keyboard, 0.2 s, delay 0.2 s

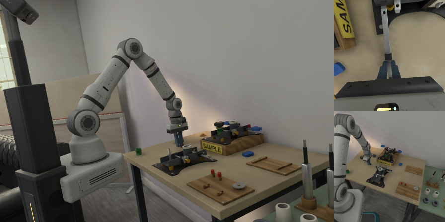R 17 377 1386, 0 100 0, -87 0 -49, 11. Base. Camera 417, -2 13 99, 99 14 0

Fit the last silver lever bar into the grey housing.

> d3 s6 x11
